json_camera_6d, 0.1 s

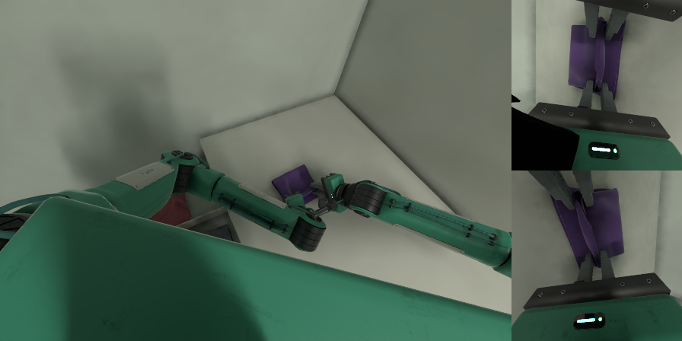R 207 62 736, -40 -7 92, -30 -93 -20, 15. L 122 104 710, -1 -21 98, 29 94 20, 15. Base. Head 14 57. Camera 1481, 0 -54 -84
{"right": {"position": [0.207, 0.062, 0.736], "rotation": [-0.867, 0.356, -0.349, -0.303, -0.932, -0.199], "gripper": 0.015}, "left": {"position": [0.122, 0.104, 0.710], "rotation": [0.956, -0.288, -0.051, 0.293, 0.935, 0.200], "gripper": 0.015}, "base": [0.000, 0.000, 0.000], "head": [0.247, 0.998]}

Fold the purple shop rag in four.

{"right": {"position": [0.211, 0.066, 0.732], "rotation": [-0.867, 0.357, -0.349, -0.303, -0.932, -0.200], "gripper": 0.015}, "left": {"position": [0.124, 0.108, 0.706], "rotation": [0.956, -0.289, -0.051, 0.293, 0.935, 0.201], "gripper": 0.015}, "base": [0.000, 0.000, 0.000], "head": [0.246, 0.997]}
